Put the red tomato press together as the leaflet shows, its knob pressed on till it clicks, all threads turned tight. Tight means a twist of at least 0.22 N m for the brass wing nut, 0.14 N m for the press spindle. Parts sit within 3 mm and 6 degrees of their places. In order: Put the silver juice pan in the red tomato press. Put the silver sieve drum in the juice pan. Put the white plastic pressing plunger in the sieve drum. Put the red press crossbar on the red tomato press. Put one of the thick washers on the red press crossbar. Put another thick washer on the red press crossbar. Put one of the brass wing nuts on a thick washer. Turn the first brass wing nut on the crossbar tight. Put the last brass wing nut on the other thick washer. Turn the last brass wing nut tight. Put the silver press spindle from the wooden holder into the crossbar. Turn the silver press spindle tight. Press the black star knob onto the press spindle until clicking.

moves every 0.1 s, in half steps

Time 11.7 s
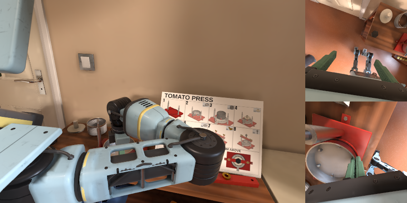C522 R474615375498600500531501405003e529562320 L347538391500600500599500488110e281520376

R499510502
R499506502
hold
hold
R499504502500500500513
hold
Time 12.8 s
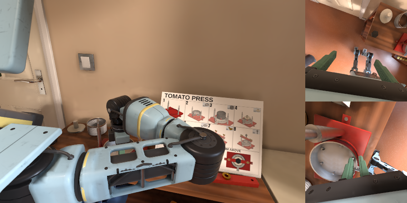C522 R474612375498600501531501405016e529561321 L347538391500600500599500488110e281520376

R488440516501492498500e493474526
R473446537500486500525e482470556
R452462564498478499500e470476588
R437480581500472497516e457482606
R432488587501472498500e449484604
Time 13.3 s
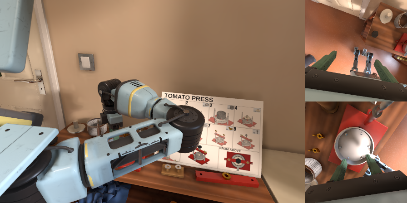C522 R462601390500600501549501413054e523555338 L347538391500600500599500488110e281520376

R434492588501472498509e444486597
R435496587501472498500e438488589
R434498588501472498509e433490582
R434500588501472498500e427492577
R433502585501472498512
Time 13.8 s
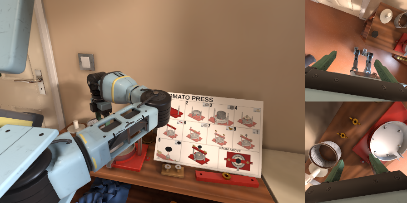C522 R444600414501600501570500428079e505552362 L347538391500600500599500488110e281520376

R435504587504472498500
R438506584504472498515
R441508579503474500500
R454512561503480500511
R471518539503486500500
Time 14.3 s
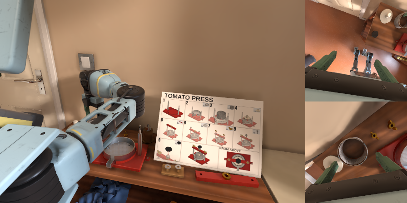C522 R430603433501600503584500446110e484553377 L347538391500600500599500488110e281520376

R489516519
R496508507
hold
R500500500500500500500
hold
hold
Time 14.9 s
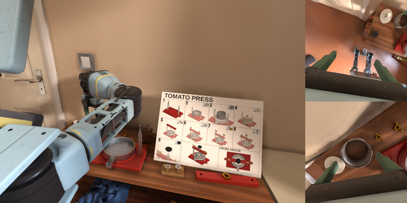C522 R429604435501600503585501447110e482554378 L347538391500600500599500488110e281520376

R504512501
R509528505501500498500
R508540507
R503540505
R502534501
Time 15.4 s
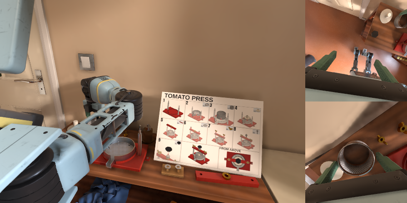C522 R430612436502600504585500447110e482558378 L347538391500600500599500488110e281520376

R500522500
R500510500
R500504500
hold
hold
R500500500500500500460
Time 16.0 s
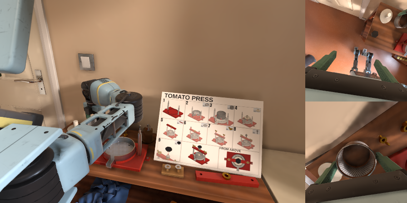C522 R430615436502600504585500447110e482559378 L347538391500600500599500488110e281520376

R500500500500500500460
R500500500500500500460
R500500500500500500490
R500496500500500500490
R500478500500500500490
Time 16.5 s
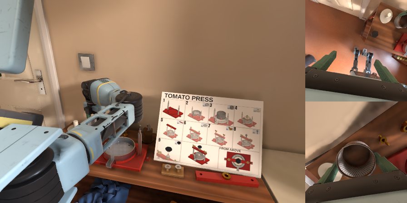C522 R430614436502600504585500447099e482559378 L347538391500600500599500488110e281520376

R501456498
R504428495500498500500
R509406489500496500500
R518398479500494500500e514444483 Le498500499
R529406467498494499500
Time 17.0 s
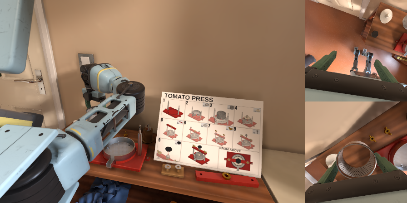C522 R433592433502600504587500450099e484549376 L347538391500600500599500488110e281520376

R540414455498496499500
R546422447500494500500
R553432440500494500500
R558440434500494500500e557464447
R562450429e561462436
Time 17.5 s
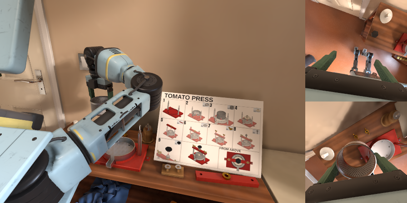C522 R447573417502600505589500455099e497540365 L347538391500600500599500488110e281520376

R565456426498496499500e561476434
R566470425498494499500e561494434
R567488423498494499500
R563516428499494502500
R557546435499496502500
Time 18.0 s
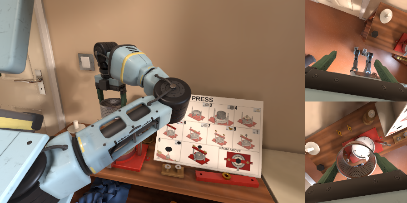C522 R464571397501600505591501459099e514539347 L347538391500600500599500488110e281520376

R544574453498496499500
R528590468498494499500
R514592483e522536472
R507582492500496500500
R503562497
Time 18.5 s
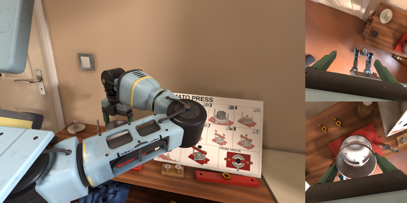C522 R469593391502600504593500463099e523550337 L347538391500600500599500488110e281520376

R501540498
R498518499
hold
hold
hold
R499512502
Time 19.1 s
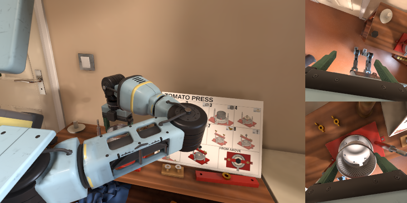C522 R469597390502600504593500463099e523553336 L347538391500600500599500488110e281520376

R499526502
R499536502
R499536502
R499528502
R499518502502500501500
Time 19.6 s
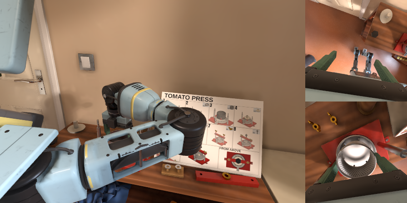C522 R469605391502600504593500463099e524556336 L347538391500600500599500488110e281520376

R500514500
R501514498
R500514500
R500512500
R500508500
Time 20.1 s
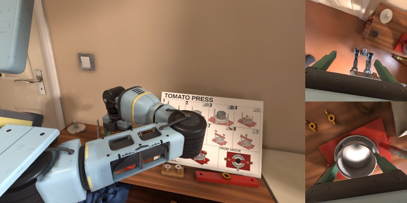C522 R469609391501600505593501463099e524558336 L347538391500600500599500488110e281520376

hold
hold
R500504500500500500511
hold
hold
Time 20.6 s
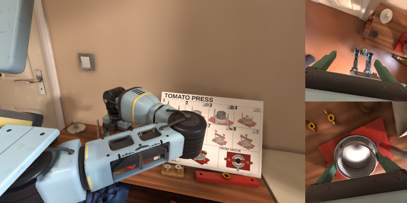C522 R469610391501600504593501463110e524558336 L347538391500600500599500488110e281520376

hold
R500488500
R500470500
R500444500e496472502 Le500500500
R500416500
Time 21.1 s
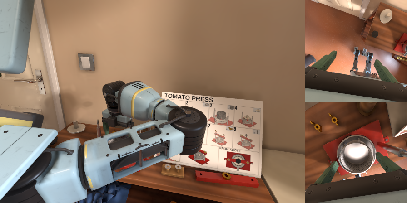C522 R469601391501600505593501463110e524555336 L347538391500600500599500488110e281520376

R498400499
R497398500
R480412514498502499488
R451440534497504500500e460460558
R425472552497506500483e447462573
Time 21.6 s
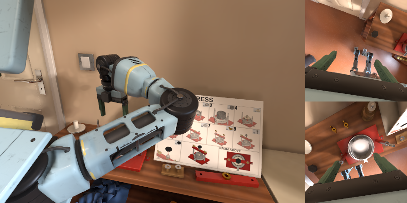C522 R462579396501600504592501461091e518545343 L347538391500600500599500488110e281520376

R415498558499506502500
R415516558499506502493
R417526558499506502500
R417530558499506502494
R417532558e432502560
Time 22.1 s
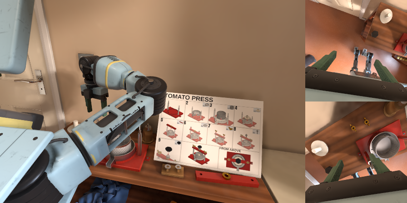C522 R439584412500600501590500456076e501542363 L347538391500600500599500488110e281520376

R419534556500504500495e426504557
R419538556499506502500e423512555
R419538556500506503495e418512551
R420538555500506503500
R420538555499506502492
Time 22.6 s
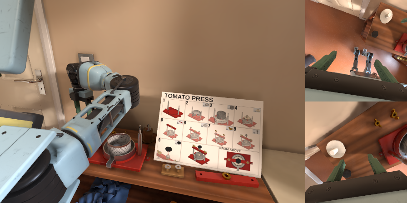C522 R417594427500600500587500451060e479545377 L347538391500600500599500488110e281520376

R420540555499506502500
R421540553502504501491
R431538549502504501500
R449534537500504500494
R469528523
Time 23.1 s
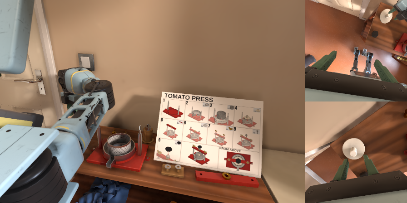C522 R399604439500600499585500448043e455551385 L347538391500600500599500488110e281520376

R485518514502502501500
hold
hold
R500500500
hold
R502508501501500498500
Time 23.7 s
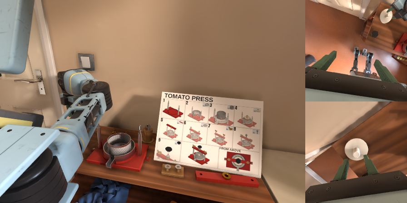C522 R398605440499600499585501447043e452553385 L347538391500600500599500488110e281520376

R506522502507500495500
R506534502508500494500
R505542504
R500540503503500500500
R500530503
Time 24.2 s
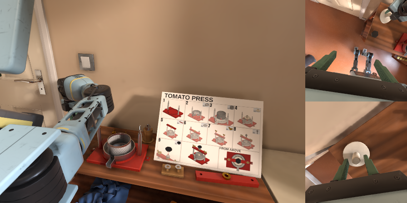C522 R399614441502600504585500447043e454556385 L347538391500600500599500488110e281520376

R502518501
hold
hold
hold
R500500500500500500460
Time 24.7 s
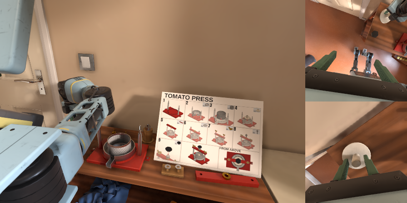C522 R399617441502600504585501447043e454557386 L347538391500600500599500488110e281520376

R500500500500500500460
R500500500500500500460
R500500500500500500473
hold
hold
R500488500
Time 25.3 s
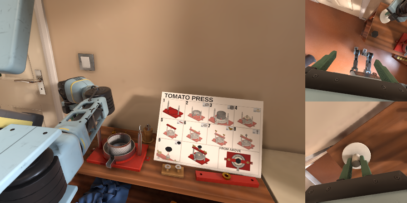C522 R399616441502600504585501447023e454557386 L347538391500600500599500488110e281520376

R500468500
R511446491500498500500
R532430475498496499500
R554424462500496500500
R565428456500496500500e579452476
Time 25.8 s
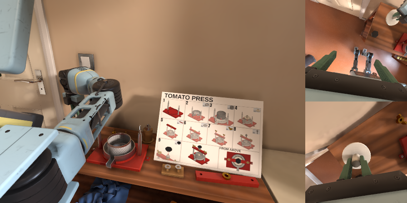C522 R407600435502600505586501450023e462550383 L347538391500600500599500488110e281520376

R572434451498496499500
R572436448498496499500
R572440448498494499500
R575440448498494499500
R576440447
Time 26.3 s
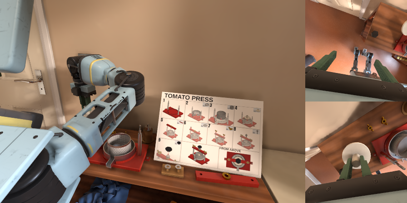C522 R427584421502600504589500453023e484540374 L347538391500600500599500488110e281520376

R576442447500496500500
R574444445500494500500
R577448445498494499500e562482445
R578454444498496499500e561484439
R583460442497496500500
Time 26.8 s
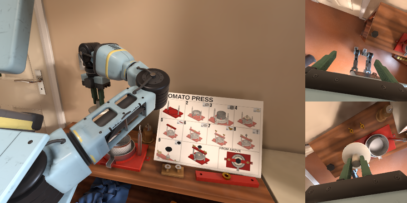C522 R447570407502600505590500457023e502536359 L347538391500600500599500488110e281520376

R584474441497496500500
R584496441498496499500
R577526445498494499500
R562560456e551538438
R542580470500496500500
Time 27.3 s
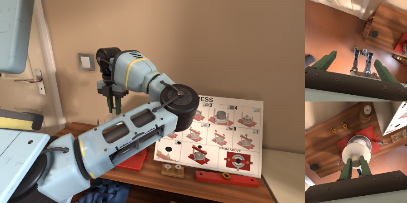C522 R467576393502600504592500461023e518542342 L347538391500600500599500488110e281520376

R524584484500496500500
R512572492
R503552497500498500500
R500528500
R500512500
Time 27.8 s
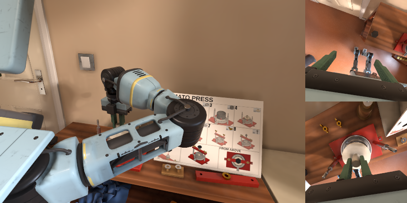C522 R469591391502600504593500463023e523550337 L347538391500600500599500488110e281520376

hold
hold
hold
R500514500
R499528502
R499528502499500502500
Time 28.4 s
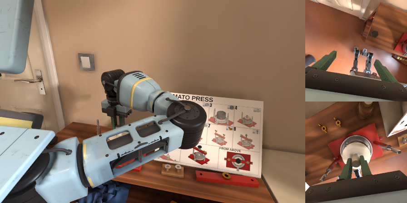C522 R469594391502600504593500463023e523552337 L347538391500600500599500488110e281520376

R498522499
R500524500
R500532500e501508498
R500538500e503508497
R500542500e503512497
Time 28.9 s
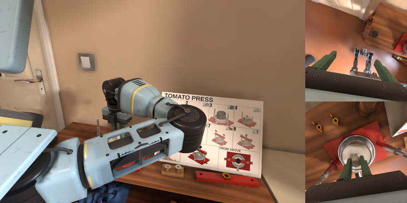C522 R469602391501600504593500463023e524554336 L347538391500600500599500488110e281520376

R498544499e503514500
R498540499e501514498
R500530500e501510498
R500522500
hold
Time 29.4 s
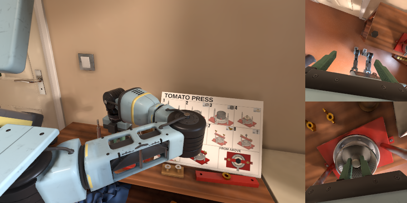C522 R469611391501600504593500463023e524557336 L347538391500600500599500488110e281520376

hold
hold
R500502500500500500513
hold
hold
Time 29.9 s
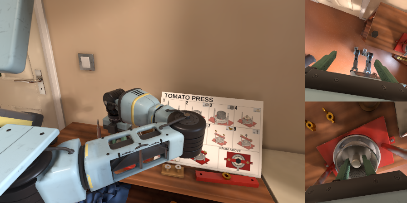C522 R468612391501600504593501463036e524558336 L347538391500600500599500488110e281520376

hold
R500490500
R500470500
R503442500500502500500
R503414500500508500500
R508400497498516499500
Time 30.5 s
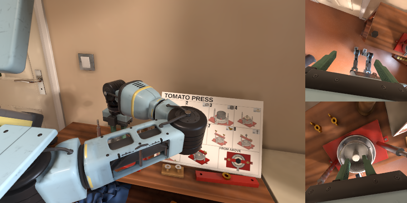C522 R469600391501600504592501461036e524554336 L347538391500600500599500488110e281520376

R521398492498524499500e495458493
R540408487499528502500
R562424480499530502500
R582446473497530500500
R593470470497530500500
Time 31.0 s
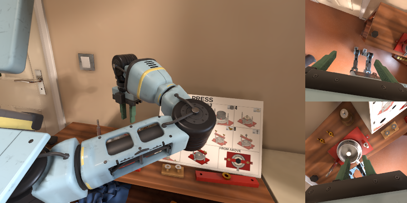C522 R482577387501600502579500439036e526548328 L347538391500600500599500488110e281520376

R599494469498530499504
R601510469500530500500
R600522468499530502500
R599530469497532500500
R594534471498530499500
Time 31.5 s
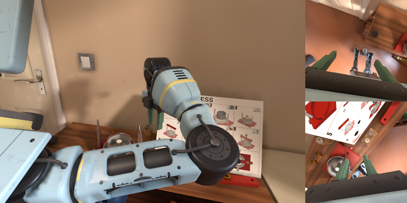C522 R509580378501600501558500419040e530556311 L347538391500600500599500488110e281520376

R592538471500530500500
R592542471500530500500
R593544473500530500500
R594544471499530502500
R592544471499530502500
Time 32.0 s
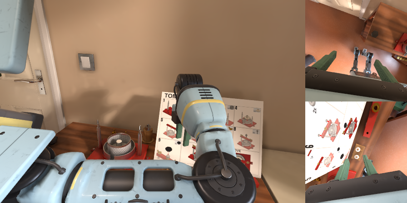C522 R534592370500600500533500406040e531561298 L347538391500600500599500488110e281520376

R590546473500530500508
R590546473500530500500
R590546473500530500500
R589546474500530500500e500510494
R585546473500530500500
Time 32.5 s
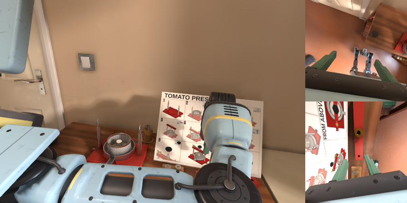C522 R559604362499600499505499400048e531564293 L347538391500600500599500488110e281520376

R576544476500526500500
R560538483500520500500
R536530492500514500500
R518518497
R506508500500502497500
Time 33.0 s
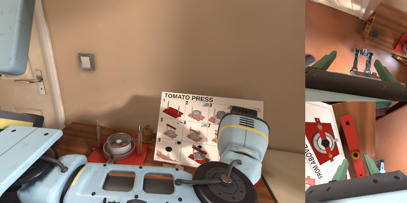C522 R573613358498600499489499401048e531564295 L347538391500600500599500488110e281521376

hold
hold
hold
R504512501502500501506
R507524501503500500500
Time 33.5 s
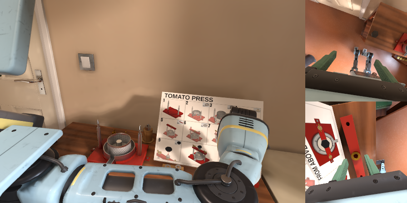C522 R573614358499600499488499401048e531564295 L347538391500600500599500488110e282521376

R506534500
R501538498
R500532500
R500522500
R500510500
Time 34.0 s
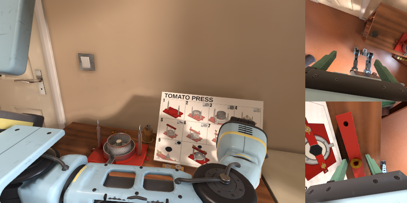C522 R574623358499600500488500401054e531565294 L347538391500600500599500488110e282521376

hold
hold
R500500500500500500460
R500500500500500500460
R500500500500500500460
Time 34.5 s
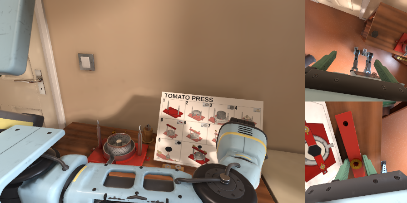C522 R574623358499600500488500401032e531565294 L347538391500600500599500488110e282521376

R500500500500500500468
hold
hold
R500488500
R499470502
R482450505
